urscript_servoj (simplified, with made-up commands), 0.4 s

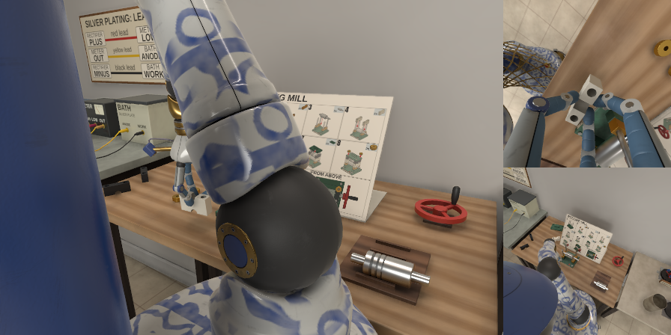R joints -79 29 -31 106 19 50 34, 318 364 76, 0 0 -100, 100 9 0, 19, tips 0 -22 146, 12 10 143, -12 10 144. Torso joints 472. Base. Camera -167 -131 383, 77 54 -33, 56 -83 -4
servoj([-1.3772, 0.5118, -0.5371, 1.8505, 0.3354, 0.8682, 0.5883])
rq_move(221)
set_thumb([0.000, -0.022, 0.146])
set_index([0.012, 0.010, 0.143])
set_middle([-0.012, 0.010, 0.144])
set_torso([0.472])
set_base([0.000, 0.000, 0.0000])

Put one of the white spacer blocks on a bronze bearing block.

servoj([-1.2512, 0.3722, -0.4627, 1.7520, 0.1710, 1.0745, 0.0832])
rq_move(248)
set_thumb([0.000, -0.011, 0.141])
set_index([0.007, 0.004, 0.140])
set_middle([-0.007, 0.004, 0.140])
set_base([0.000, 0.000, 0.0001])
